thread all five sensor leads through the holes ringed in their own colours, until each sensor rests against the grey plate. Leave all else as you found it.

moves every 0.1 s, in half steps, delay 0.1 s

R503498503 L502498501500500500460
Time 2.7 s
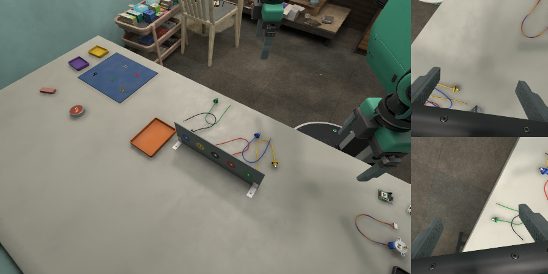C556 R540595397500600500498500400110e574552484 L581608309501600500497500400110e643567241

L492496503500508500460
R503498505 L475496505500520500460
R504498514 L451494508500538500460
R504500520 L431494509500552500467
R507500525 L421492511499560502500
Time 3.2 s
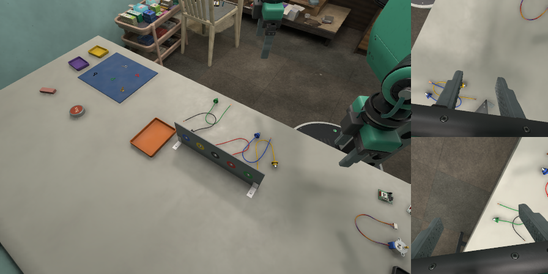C556 R540595400500600500498500400110e574552486 L572608310501600500472500404036e636562244

R510498528 L416492512500564503500e437466530
R512496535 L416492512500566503500e437468533
R513498537 L417490510500566503500e437472536
R514498542 L416492512499566502500
R513498543 L414492510499566502500
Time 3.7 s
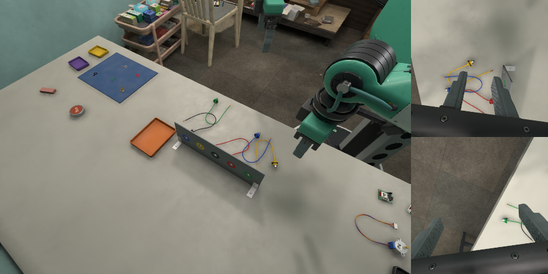C556 R543595408500600500498500400110e577553494 L549606312501600500422501437036e619555253

R512498545 L416492512500564503500
R514498544 L414490510500564503500
R514498544 L416492509500566503500e438490547
R513498543 L417492510500566503500
R511498539 L416492512499566502500
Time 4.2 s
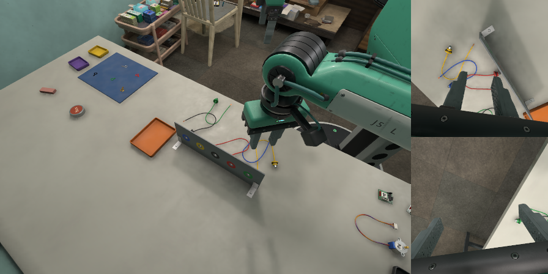C556 R545595420500600500498500400110e581554505 L525605315501600500400501493036e604553264

R511500533 L416492512499564502500
R511500530 L417492510500564503500e442502558
R509498526 L418492509500564503500e442502564
R508498518 L430492508499556504500e445504561
R505498512 L447494507499542502500
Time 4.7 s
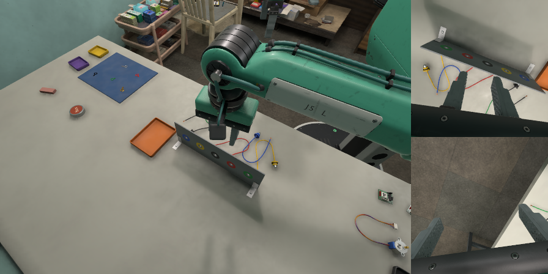C556 R547595427500600500498500400110e584555511 L503603317501600500412500548036e589553279

L468494504499524502500
R503498503 L489496501500510503500
hold
hold
hold
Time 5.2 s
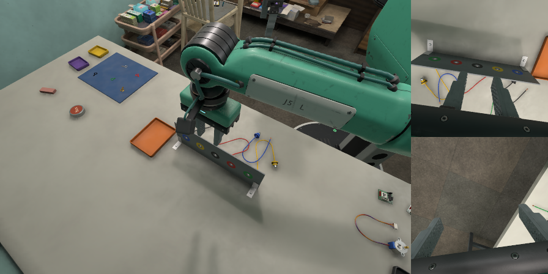C556 R548595427500600500498500400110e584555512 L499603317500600500419500558036e586554282

hold
L503498503
R504498501 L505496504
hold
R503498503
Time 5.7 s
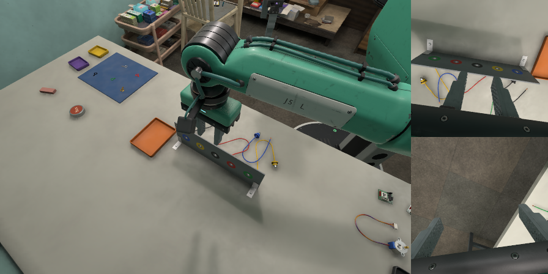C556 R548595427500600500498500400110e584555512 L499603318500600500418500558036e586554282

hold
hold
L497510519
L491524537
L484536558
L481544568
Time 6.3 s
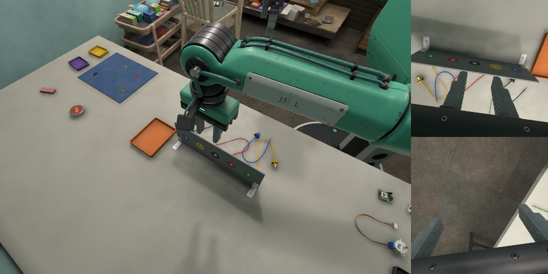C556 R548595428500600500498500400110e584555512 L497607324500600500418500558036e583556286

L481548576e461516557
L482546572
L486538562500500500500
L490530545
L495516524
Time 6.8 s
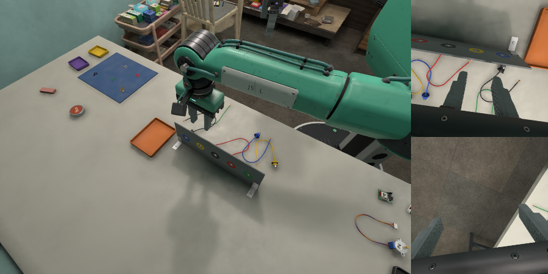C556 R548595428500600500498500400110e584555512 L492618340500600500418500558036e575560298

L499504507
hold
hold
L511496499500482500500
L523494498500464500500
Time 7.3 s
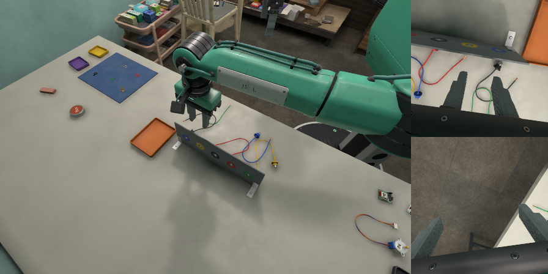C556 R548595428500600500498500400110e584555512 L492620342500600500418500557036e575561298

L537490497500446500500e514484478
L545488494500432500500
L548488497500426500500
L548490497501424498500
L546490495501424498500e519482475
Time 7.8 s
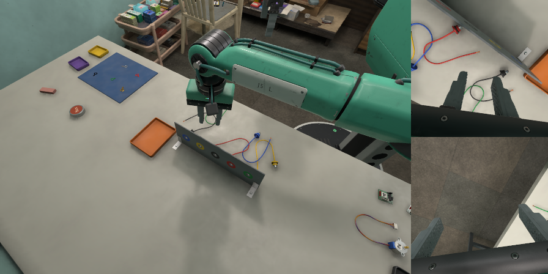C556 R548595428500600500498500400110e584555512 L503618341500600500400500496036e581557289

L546490495501426498500e521478476
L548488497500426500500e520482477
L548490497498424499500e521484479
L548494497501424498500e518490479
L546500495501426498500e518492479
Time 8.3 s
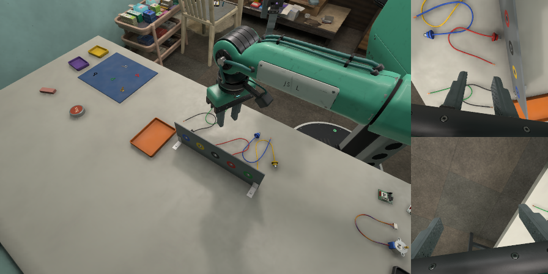C556 R548595428500600500498500400110e584555512 L514616340500600499421499438036e588551281

L546510495501428498500e517494480
L544516495501430498500e516496482
L542524497501432498500e514500483
L542530497500432500500e513502485
L542532497500434500500e512502486
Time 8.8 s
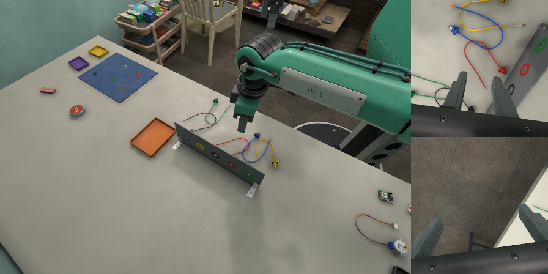C556 R548595428500600500498500400110e584555512 L525621339500600500475500403036e593550275

L541534496500434500500e510504485
L539534497501434498500e509506487
L541534498501436498500e509508487
L542534497500436500500e510504488
L541532496500436500500e509502489
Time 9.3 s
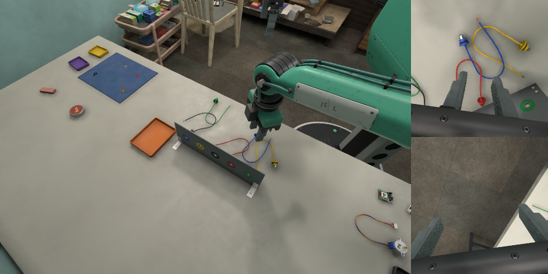C556 R548595428500600500498500400110e584555512 L536630338500600500535500406036e597550271

L541532496500434500500e509510487
L539532497500436500500e507528482
L535530499501446498500e506530484
L525522498501458498500e505520488
L516510500500476500500
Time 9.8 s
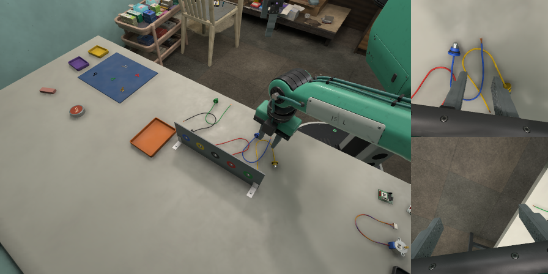C556 R548595428500600500498500400110e584555512 L546639337500600500579500438036e600555267

hold
hold
hold
L494510489500500500475
L487524481
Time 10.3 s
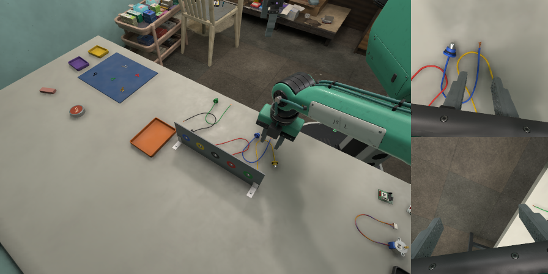C556 R548595428500600500498500400110e584555512 L547640337500600500583500444034e600556266

L486534477
L487534481
L494526489
L500518497
L502508501
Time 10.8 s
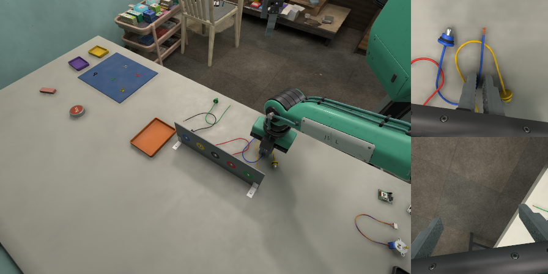C556 R548595428500600500498500400110e584555512 L543649332501600500583499444011e599560265

hold
hold
L503500503500502500489
hold
hold
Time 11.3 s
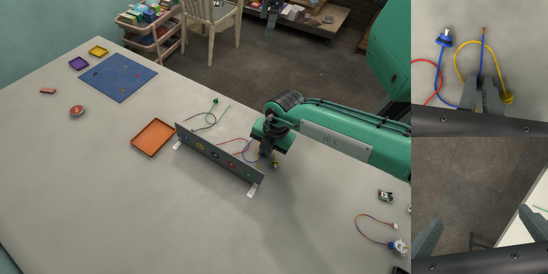C556 R548595428500600500498500400110e584555512 L543649332500600500582499443001e599560266

L502500501
L502496501
L502478501502502501500
L500452503502510501500e506482500
L499432504500532500500e506472502
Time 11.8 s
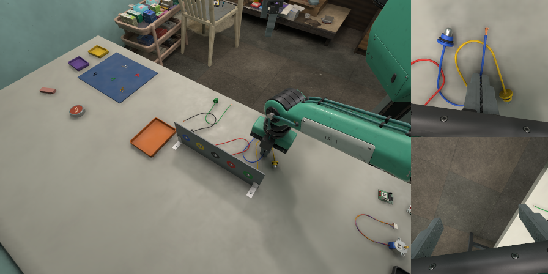C556 R547595428500600500498500400110e584555512 L543644332500600500580500441001e600558265

L495424506499556502500e503474505
L491422508499570502500e503478505
L491418508500574500500e502478507
L491416508498576499500e501478508
L493416508497576500500e499478510
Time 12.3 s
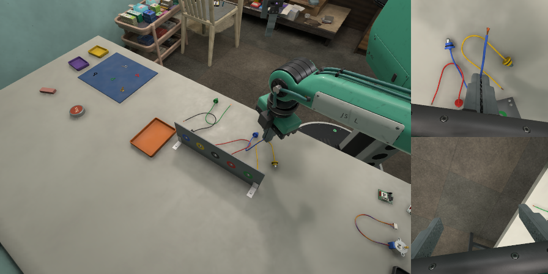C556 R548595428500600500498500400110e584555512 L540622334500600500525500403001e602551266

L493418508499576502500e498478511
L491418508500576500500
L488424505500578500500
L482432503500580500500
L472450499499584502500e483492520
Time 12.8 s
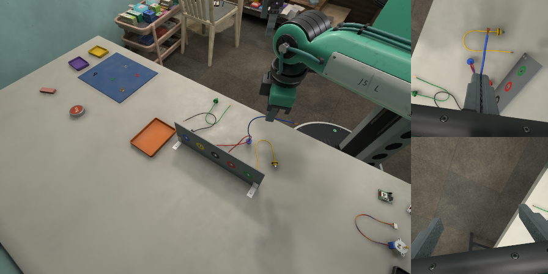C556 R548595428500600500498500400110e584555512 L537603335500600500462500408001e602547268

L463470494499588502500e480496520
L457486489497590500500e475508520
L452494488499590502500e472514520
L451498486499590502500e470516522
L450498488499590502500e471512525
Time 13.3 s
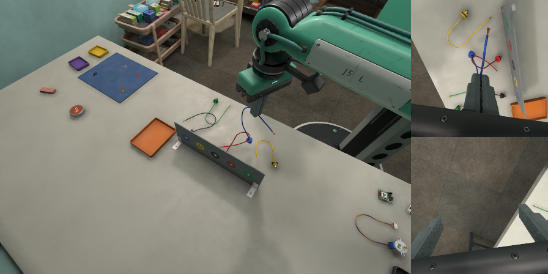C556 R548595428500600500498500400110e584555512 L525599332500600500406500466001e596549272

L446500495499588502500
L439500506499584502500
L430502519499578502500
L427506529499572502500e445510569
L434512533500558503500e450510567
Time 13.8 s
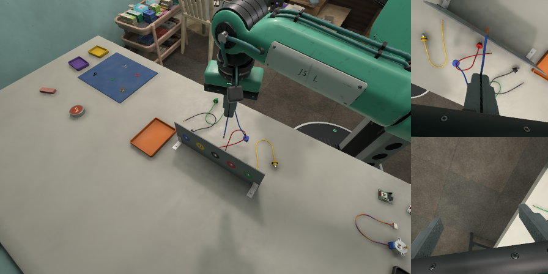C556 R548595428500600500498500400110e584555512 L507601334501600500408501539001e585552284

L446520532500544503500
L466546534500526503500
L483570541499510502500
L493582560e472536539
L494584580e470532550
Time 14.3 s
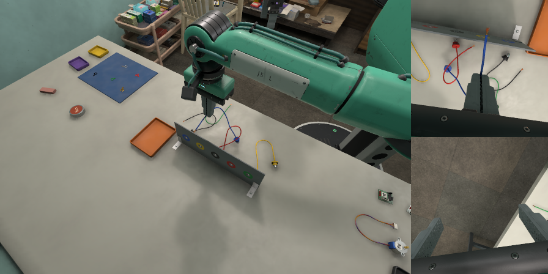C556 R548595427500600500498500400110e584555512 L498615345501600500418501558001e577559295

L487586570
L477586548
L474576527
L480558517502500501500
L491530508
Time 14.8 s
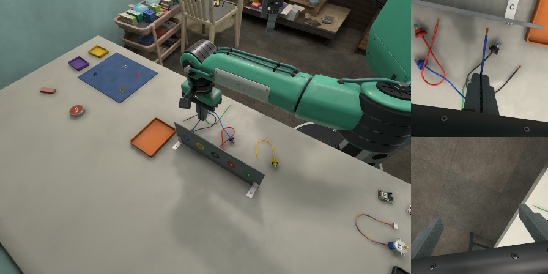C556 R547595428500600500498500400110e584555512 L492636358500600500418501558001e570570307

hold
hold
hold
L500498500
hold
